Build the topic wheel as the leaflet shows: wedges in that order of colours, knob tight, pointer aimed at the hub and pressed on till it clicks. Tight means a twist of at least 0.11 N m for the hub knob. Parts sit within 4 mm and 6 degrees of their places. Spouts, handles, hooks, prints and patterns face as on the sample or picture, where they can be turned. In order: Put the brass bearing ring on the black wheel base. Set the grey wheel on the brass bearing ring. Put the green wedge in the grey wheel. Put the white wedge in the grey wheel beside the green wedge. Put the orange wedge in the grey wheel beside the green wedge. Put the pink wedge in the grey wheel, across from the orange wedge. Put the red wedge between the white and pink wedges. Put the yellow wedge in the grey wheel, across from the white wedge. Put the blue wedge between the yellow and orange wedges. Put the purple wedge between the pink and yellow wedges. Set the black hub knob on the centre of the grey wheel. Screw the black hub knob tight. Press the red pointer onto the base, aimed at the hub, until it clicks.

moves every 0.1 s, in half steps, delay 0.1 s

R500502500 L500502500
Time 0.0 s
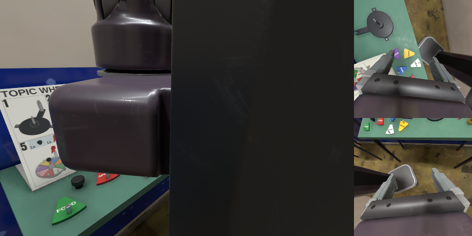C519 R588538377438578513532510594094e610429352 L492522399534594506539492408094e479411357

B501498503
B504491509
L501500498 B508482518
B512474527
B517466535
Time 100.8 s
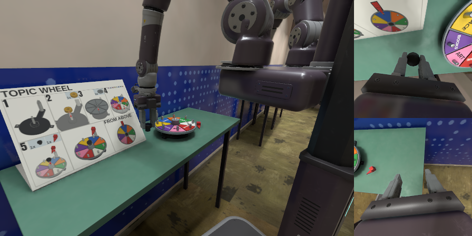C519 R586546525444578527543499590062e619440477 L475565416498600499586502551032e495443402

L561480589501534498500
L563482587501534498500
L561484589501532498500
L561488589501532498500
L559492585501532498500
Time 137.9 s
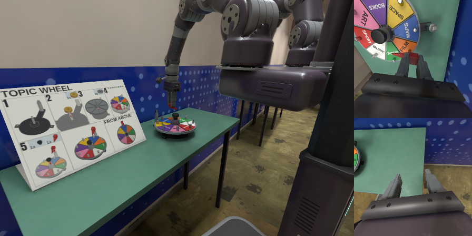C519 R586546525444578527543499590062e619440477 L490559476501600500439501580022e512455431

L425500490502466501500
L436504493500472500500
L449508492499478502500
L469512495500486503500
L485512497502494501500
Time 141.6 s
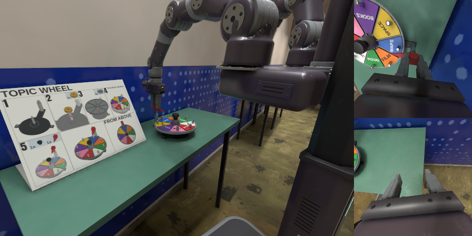C519 R586546525444578527543499590062e619440477 L474563474501600501421500562022e502463429

L501492496
L501492498
hold
L500498500
hold
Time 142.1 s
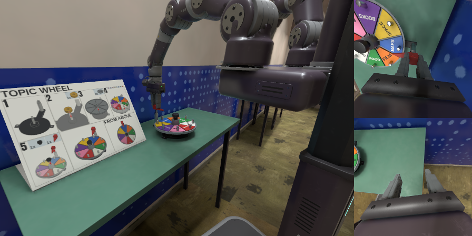C519 R586546525444578527543499590062e619440477 L474562474501600500421501562022e502461428

hold
hold
L501506498
L501510498
L501514498
L501516496
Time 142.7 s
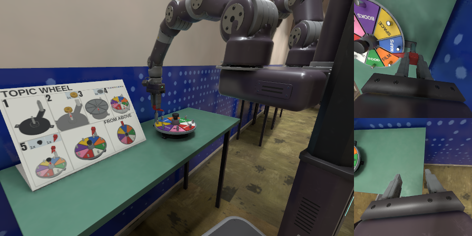C519 R586546525444578527543499590062e619440477 L474563474501600500421501562022e502462429

L501512496
hold
hold
L501508496
L501504496
L501498496
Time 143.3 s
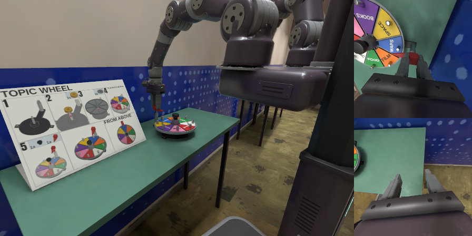C519 R586546525444578527543499590062e619440477 L474563474501600501421500562022e502462429

L501492496
L501490498
hold
hold
hold
L500504500
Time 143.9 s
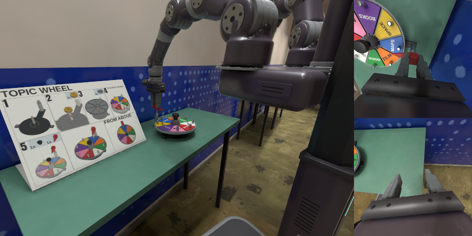C519 R586546525444578527543499590062e619440477 L474562474501600500421501562022e503461428

L500508500
L501512498
L500516497
hold
hold
